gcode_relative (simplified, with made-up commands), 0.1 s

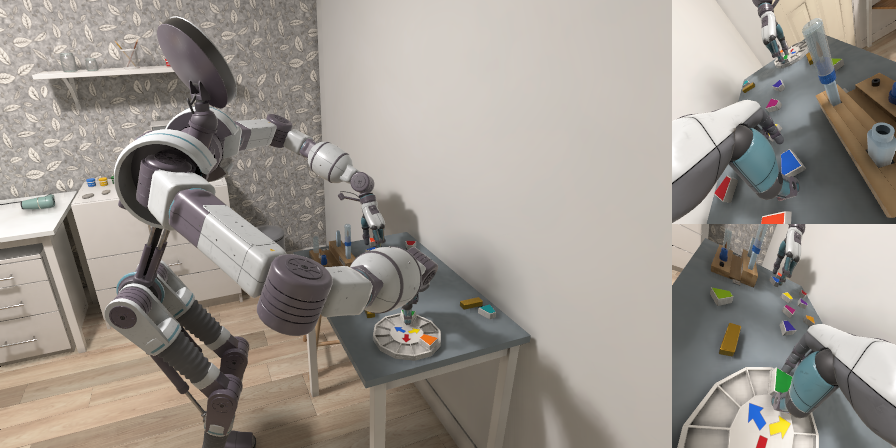R 686 -134 39, 0 0 -100, 26 97 0, 22, tips 21 28 153, 23 85 155, 9 56 78. L 632 323 44, 0 0 -100, -41 91 0, 43, tips 22 -14 153, 22 -102 155, 9 -54 93. Base. Camera 440 -1241 828, 3 92 -40, 100 -4 -3

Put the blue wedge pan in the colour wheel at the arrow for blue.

T1 G91 G1 X-0.1 Y0.0 Z0.3 A0.0 B0.0 C0.0 S23.2
T1 M100 (index) 0.0 1.1 0.0
T2 G91 G1 X0.5 Y-0.1 Z-3.5 A0.0 B0.0 C0.0 S28.4
T2 M100 (thumb) 0.0 -3.3 0.0
T2 M100 (index) 0.5 3.3 0.0
